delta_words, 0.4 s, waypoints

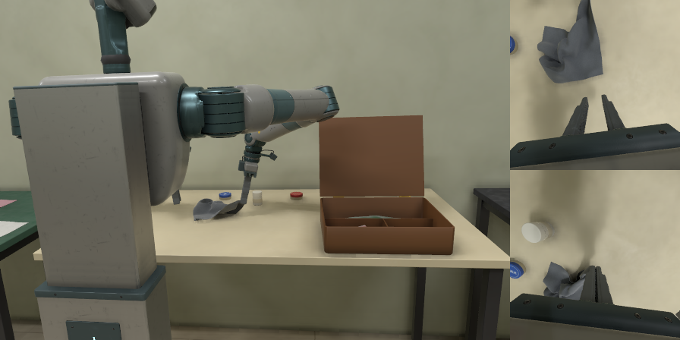R -64 467 1482, -22 97 2, 7 4 -100, 2. L -329 453 1480, 13 99 -2, 9 -3 -100, 33. Base. Camera 535, -1 23 97, 100 4 0

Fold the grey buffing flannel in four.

R right 2 down 4 cw 2 tipleft 4 open 1 L right 70 down 35 near 5 tipaway 1 cw 3 tipleft 4 B500500500
